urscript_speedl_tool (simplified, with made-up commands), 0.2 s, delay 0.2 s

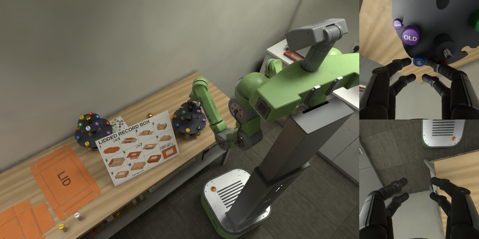R 594 1176 1138, 0 100 0, -90 0 -44, 46, tips 18 -31 146, 18 31 147, -18 31 147, -18 -31 147. L 154 1117 1012, 5 91 40, -99 0 12, 32, tips 19 24 146, 18 -24 146, -18 -14 143, -18 14 144. Base. Camera 1324, 3 79 61, 100 -4 0

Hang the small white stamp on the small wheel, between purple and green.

right: speedl(in_tool([0.000, 0.000, 0.000, 0.00, 0.00, 0.00]), a=5)
right: rq_move(162)
right: set_thumb([0.000, 0.000, 0.000])
right: set_index([0.000, 0.000, 0.000])
right: set_middle([0.000, 0.000, 0.000])
right: set_ring([0.000, 0.000, 0.000])
left: speedl(in_tool([-0.003, 0.042, -0.100, -0.04, 0.00, -0.10]), a=5)
left: rq_move(162)
left: set_thumb([0.000, 0.010, 0.001])
left: set_index([0.000, -0.013, 0.001])
left: set_middle([0.000, -0.016, 0.002])
left: set_ring([0.000, 0.016, 0.001])
set_base([0.000, 0.000, 0.00])
